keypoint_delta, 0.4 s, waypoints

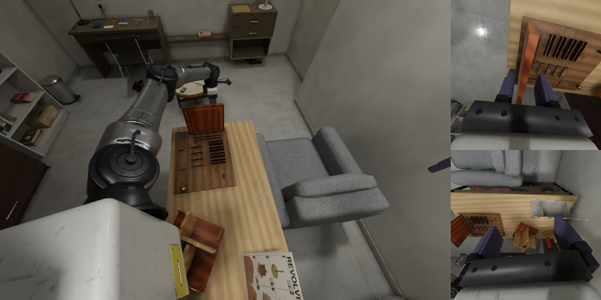R 440 275 87, 0 100 0, 33 0 -95, 94. L -76 630 751, 0 100 0, 14 0 -99, 36. Base. Head 71 58. Camera 934, 0 85 53, 100 0 0

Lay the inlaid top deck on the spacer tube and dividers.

R500500500 L453527492 B500500500
